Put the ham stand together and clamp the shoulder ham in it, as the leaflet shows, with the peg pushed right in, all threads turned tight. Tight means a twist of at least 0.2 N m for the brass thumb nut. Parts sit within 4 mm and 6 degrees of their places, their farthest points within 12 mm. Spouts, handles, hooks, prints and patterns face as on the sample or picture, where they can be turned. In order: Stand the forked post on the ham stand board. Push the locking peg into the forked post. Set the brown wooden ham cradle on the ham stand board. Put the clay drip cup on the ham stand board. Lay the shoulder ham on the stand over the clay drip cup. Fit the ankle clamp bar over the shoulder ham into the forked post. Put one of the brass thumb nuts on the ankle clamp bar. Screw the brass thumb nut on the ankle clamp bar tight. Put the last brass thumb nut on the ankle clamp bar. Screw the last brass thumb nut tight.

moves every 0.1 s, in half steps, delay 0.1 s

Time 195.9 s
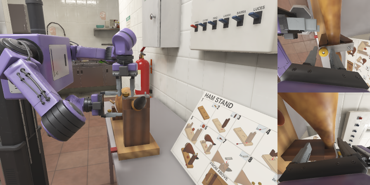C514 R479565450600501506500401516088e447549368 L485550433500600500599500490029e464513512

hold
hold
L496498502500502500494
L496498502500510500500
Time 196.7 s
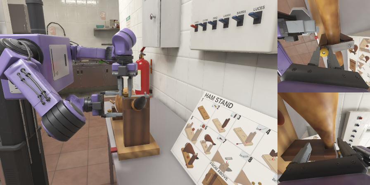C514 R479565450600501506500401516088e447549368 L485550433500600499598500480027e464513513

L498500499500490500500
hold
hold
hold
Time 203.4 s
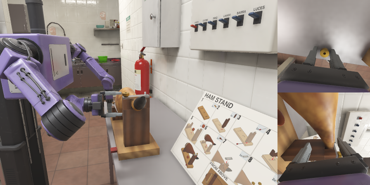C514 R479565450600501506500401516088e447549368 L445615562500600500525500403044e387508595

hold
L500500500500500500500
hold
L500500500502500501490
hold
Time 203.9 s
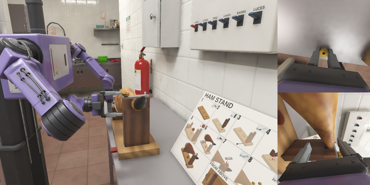C514 R479565450600501506500401516088e447549368 L445615562500600500525500403029e387508595

hold
hold
L500492500
L501484498
L502464497500502500500
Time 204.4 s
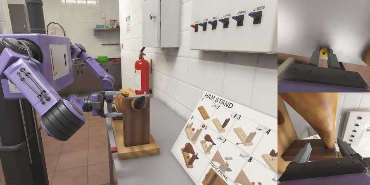C514 R479565450600501506500401516088e447549368 L445615562500600500525500403029e387508595

L505446492
Re500502500 L512422481502504501500e480478497
L519406469503506502500
L528394456505510503500
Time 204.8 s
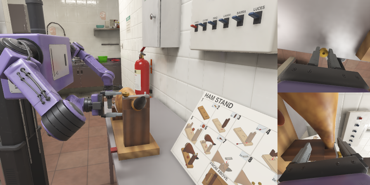C514 R479565450600501506500401516088e447549368 L446606561500600500524500403029e384506595

L534388446504512505500
L538386439506512506500
L541386434506514506500
L543388428506514506500
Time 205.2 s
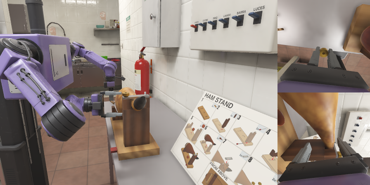C514 R479565450600501506500401516088e447549368 L451588553498600503518504402029e386506595

L545390424506514506500
L545394420506516506500
L548398417506516506500
L549404410503518507500
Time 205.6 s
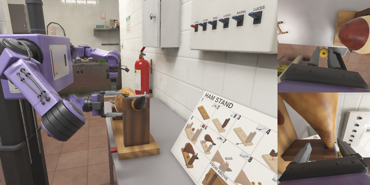C514 R479565450600501506500401516088e447549368 L457573543496600506510507401028e398509595

L549408403503518507500e639514462
L550416397501520506500e640506451
L551422393501520506500
L551430388502522504500
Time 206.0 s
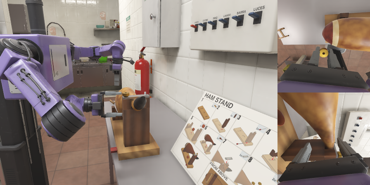C514 R479564450600501506500401516088e447549368 L466557526493599509499509400028e419512590

L551440385501522503500
L551448381501524503500
L553456378498524503500
L554464376496524502500
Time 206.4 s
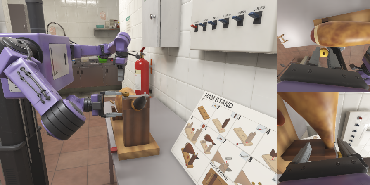C514 R479565450600501506500401516088e447548368 L474547508492599511487510401028e439509578

L555470374496522500500
L555476371494522499500
L556478370494522499500e565490385
L556482370492522497500
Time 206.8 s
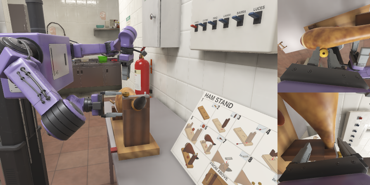C514 R479565450600501506500401516088e447548368 L482543488492599510474508404028e454504561

L557484371492522495500
L558484369492522495500
L560484370490522494500
L560482370490522494500
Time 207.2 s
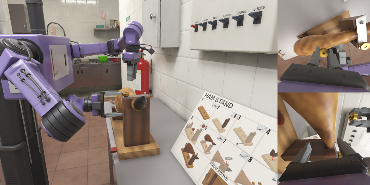C514 R479565450600501506500401516088e447549368 L491540467494600508463505407028e462502542

L561480373488520493500
L558480381489518491500
L552480394491516492500
L541484419493512493500
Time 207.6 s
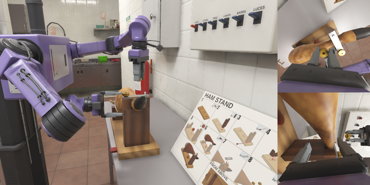C514 R479565450600501506500401516088e447549368 L500537447498600503453502412028e464499521

L530486445494510494500
L518492471
L510496488
hold
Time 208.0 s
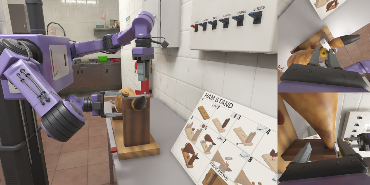C514 R479565450600501506500401516088e447549368 L504535438500600501448501414028e462497509

hold
hold
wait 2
L502506501
L503514499
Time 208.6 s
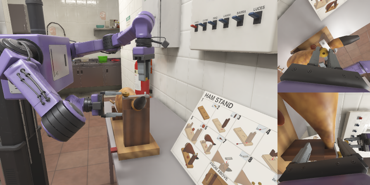C514 R479565450600501506500401516088e447549368 L504535438501600500448500414028e462497509

L504528500499500502500
L506540499
L507546500
L507546500
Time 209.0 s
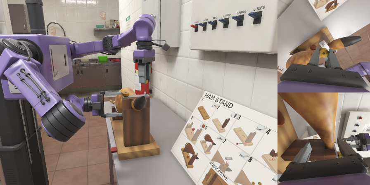C514 R479565450600501506500401516088e447549368 L505538438500600500448500414028e463499509

L504538500
L502526501500498500500
L500514500
hold
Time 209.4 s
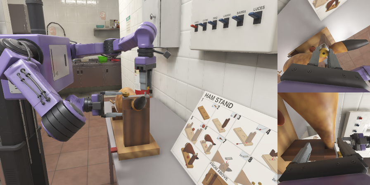C514 R479565450600501506500401516088e447549368 L506545438500600500448500414028e463503509

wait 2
L500500500
L500504500
L500508500
L500510500
